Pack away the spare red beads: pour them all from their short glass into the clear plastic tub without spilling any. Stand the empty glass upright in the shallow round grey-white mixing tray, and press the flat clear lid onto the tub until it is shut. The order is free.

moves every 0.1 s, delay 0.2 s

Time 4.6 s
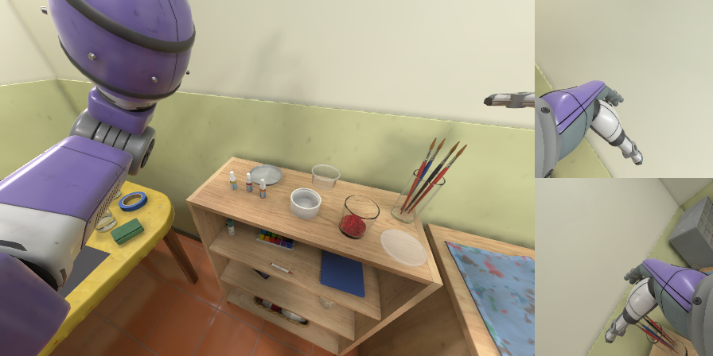C538 R597513315493514599600498508096t515488623i521606624m504606625r487607622e611564234 L515470348589504546545511412096t515512623i521394624m504394625r487393622e440531318

hold
Lt500501499i500498499
Lt500508497i500491496m500495498r500498499
Lt499515492i500485492m500486492r500491495
Lt501520487i500479486m500484489r500485490
Lt501517486i500482485m500485488r500483488
Lt500510491i500489489
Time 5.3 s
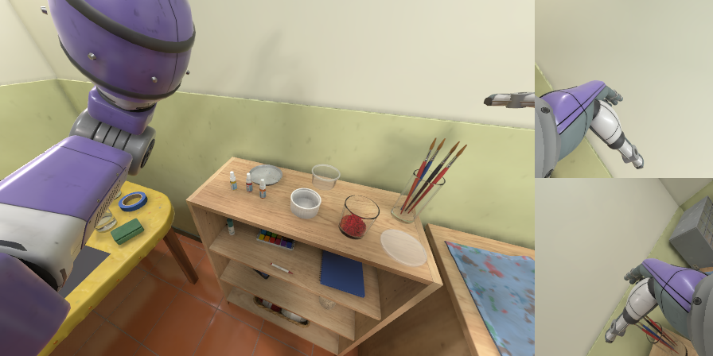C538 R597513315493514599600498508096t515488623i521606624m504606625r487607622e611564234 L515470348589504546545511412096t515523618i521385620m504385620r487388619e440531318

Lm500492493r500492494
Lt499501498m500495496r500494495
Lt500499501i500501501m500499500r500499499
L501506501499500501500t500493506i500507506m500507507r500508506
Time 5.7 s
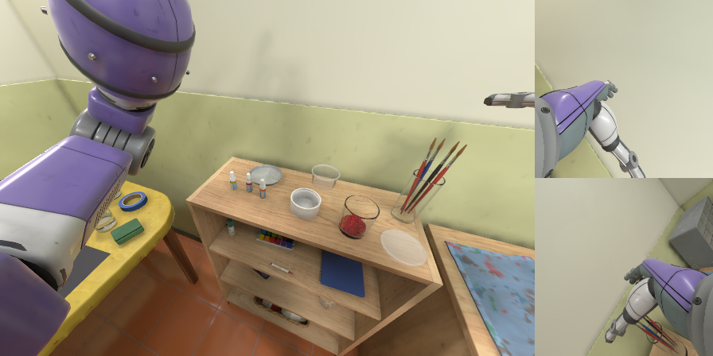C538 R597513315493514599600498508096t515488623i521606624m504606625r487607622e611564234 L515470348589504546545511412096t515536607i521370607m504371609r487372607e440531318

L504517503497499504500t500488510i500512510m500512510r500512509
L507530505494498507500t500490508i500503502m500501500r500505504
L511542507492497510500t500484508i500509504m500504500r500503502
L512550508491497512500t500502499i500504503m500504503r500502502e500510499
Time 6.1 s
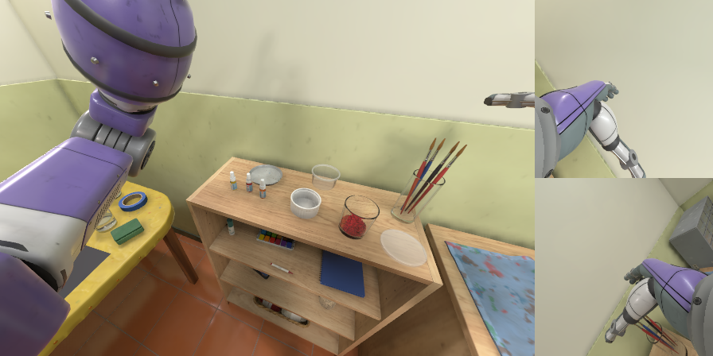C538 R597513315493514599600498508096t515488623i521606624m504606625r487607622e612564234 L516475348588508547546510412096t515528614i521379615m504379616r487379613e440533318

L513554509490497513500t500504497i500503503m500503504e501512499
L513555509490496513500t500505497i500501501m500503503e504513500
L514556509490496513500t500499500m500502501e507513500
L514557509490496513500t500489505i500508504m500506502e509513500
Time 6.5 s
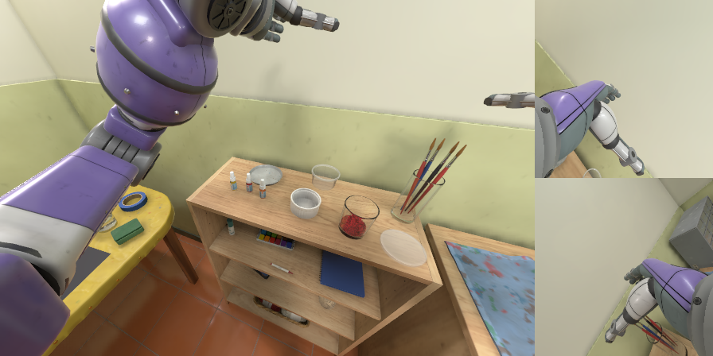C538 R597513315493514599600497508096t515488623i521606624m504606625r487607622e612565234 L521497352583529548548506413096t515525615i521383617m504381618r487382615e441539317

L514555509490497513500t501475508i500515505m500509502e511513500
L515559510489496514500t500499501i500499500m500500501e513514501
L514556510489496513500t500509497i500492497m500496499e515512500
L514556509489496513500e516513499
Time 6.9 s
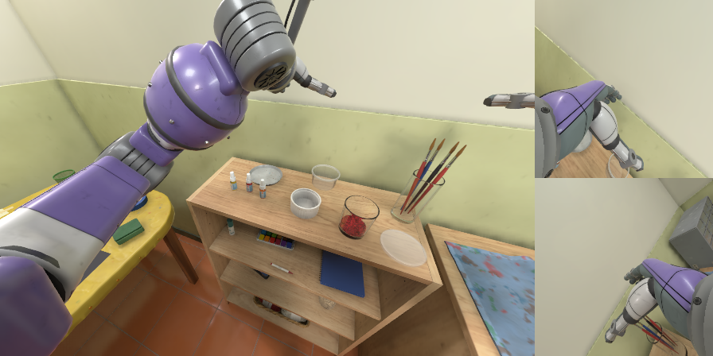C538 R597513315493515599600498508096t515488623i521606624m504606625r487607622e612564234 L526522356572551546552503415096t515509622i521394621m504388620r487382615e446544317

L514555509490497513500e518512499
L515557510490497513500e519513499
L516557512491496512500e521513498
L518553513493497509500e522513496
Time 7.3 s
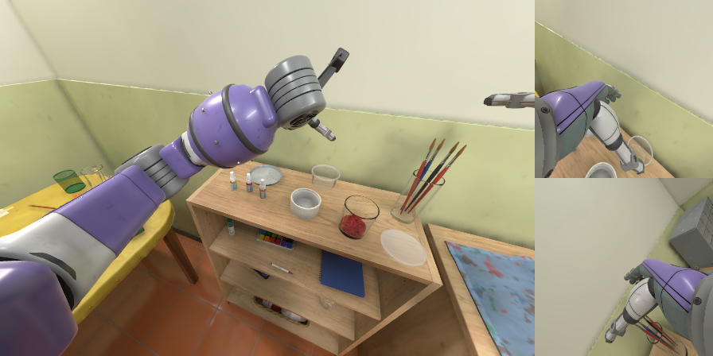C538 R597513315493515599600498508096t515488623i521606624m504606625r487607622e612564234 L532547360558571540556501417096t515523617i521383618m504383619r487382615e453550317

L520548514496499506500e521514495
L520541514498499503500e518512495
L516530511
L510517507
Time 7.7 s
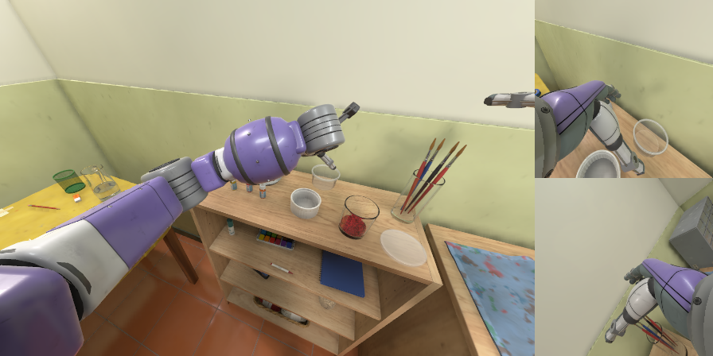C538 R597513315493514599600498508096t515488623i521606624m504606625r487607622e611564234 L539570365547581535559500419096t515523617i521383618m504383619r487382615e462555315

L504507503
hold
hold
L505506504t500497502i500505503m500503502r500504502
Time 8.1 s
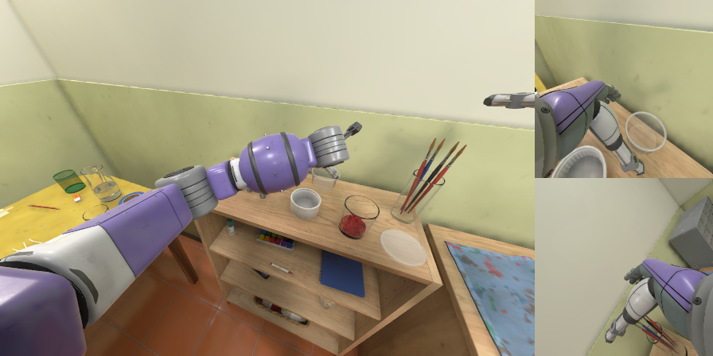C538 R597513315493514599600498508096t515488623i521606624m504606625r487607622e611564234 L543576368547581535560500420096t515523617i521383618m504383619r487382615e464557315

L510514509t500491505i500510506m500508505r500510506
L515521512500501500500t500488506i500513507m500511506r500512506
L517524513i500514504m500512504r500512504
L516524512t500490503i500513502m500511502r500512501
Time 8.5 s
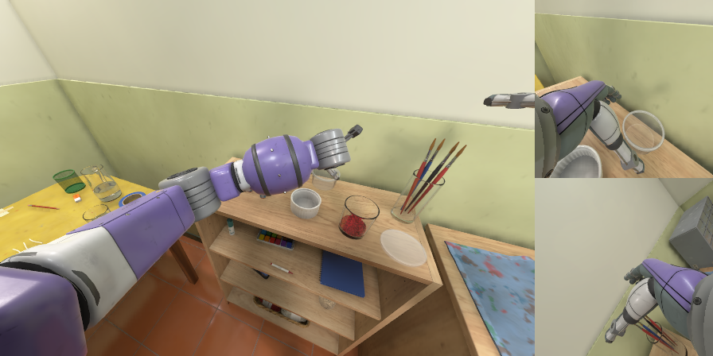C538 R597513315493515599600498508096t515488623i521606624m504606625r487607622e611564234 L545580370547581535560500420096t515518620i521389622m504388622r487388619e468558314

L513520509t500489502i500510501m500510501r500511500
L510516507i500506500m500512501r500511500
L507514505t500502500i500504501m500500501r500505500
L504508503t500503500i500504501m500497500
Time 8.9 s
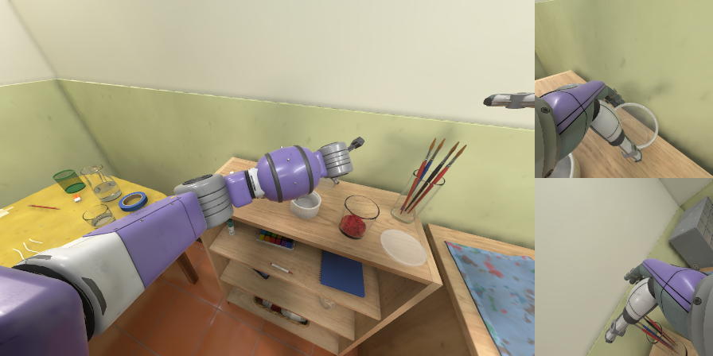C538 R597513315493514599600498508096t515488623i521606624m504606625r487607622e611564234 L552589375547581535559500419089t515507624i521403625m504402625r488404621e474561311

Lt501501500i500502501e501497501
Lt501491502i500506500m500504499r500503500
Lr500504500
hold
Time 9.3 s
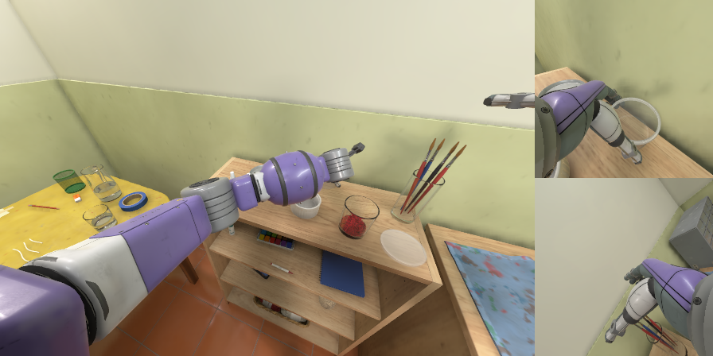C538 R597513315493514599600497508096t515488623i521606624m504606625r487607622e612564234 L553592376548581535559500419092t515510624i521404626m504402625r488407621e475560311

Lt501495502
hold
hold
hold
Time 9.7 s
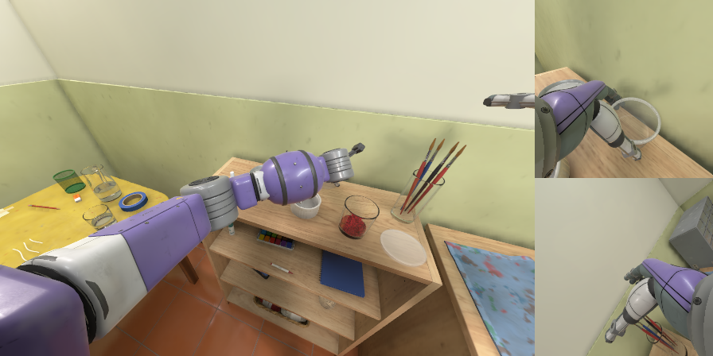C538 R597513315493514599600498508096t515488623i521606624m504606625r487607622e612565234 L553592376548581535559500419088t514509624i521406625m504406625r488411621e475560311

L499499496499499500500
L497497490
L497497484
L497499482
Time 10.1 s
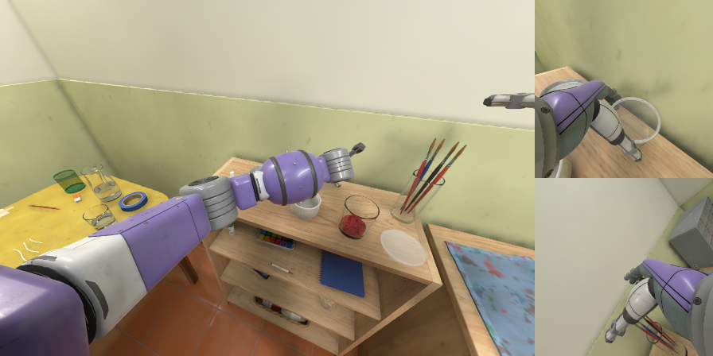C538 R597513315493515599600498508096t515488623i521606624m504606625r487607622e611564234 L553592374548581534559499420087t515508624i521406625m504406625r488411621e474561311

L497502483
L498504487
L499503492
hold
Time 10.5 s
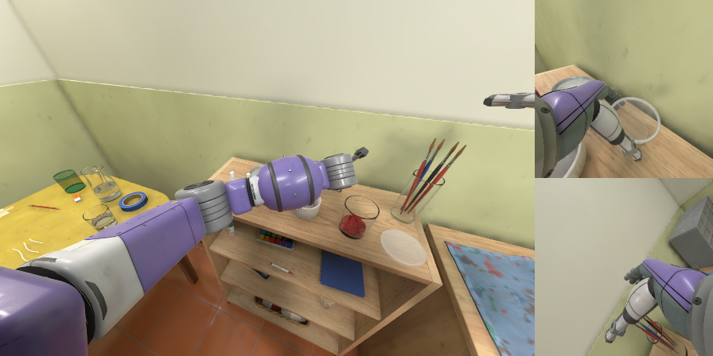C538 R597513315493514599600498508096t515488623i521606624m504606625r487607622e611564234 L552592367548581535560499420087t515508624i521405625m504406625r488411621e472563311

L500501500
hold
hold
Lt499495501i500506501
